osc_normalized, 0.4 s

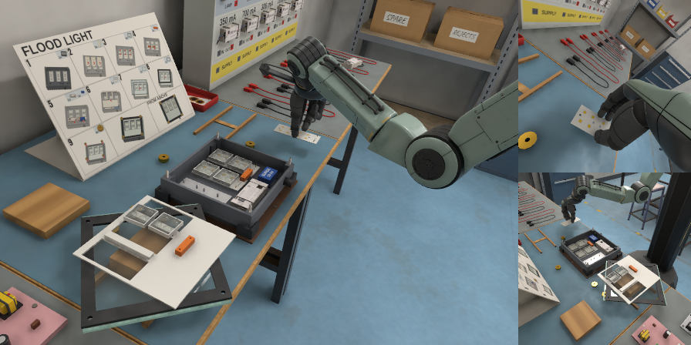R 648 -211 60, 0 1 -100, 17 -99 -1, 28, tips 18 31 149, 30 75 150, 8 80 150, -13 52 68. Base. Camera 219 691 576, 42 -71 -57, -81 -58 13

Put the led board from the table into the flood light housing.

[0.003, 0.020, 0.124, 0.000, 0.000, 0.000, 0.78, 0.000, 0.000, 0.000, 0.000, 0.000, 0.000, 0.000, 0.000, 0.000, 0.000, 0.000, 0.000, 0.000, 0.000, 0.000]
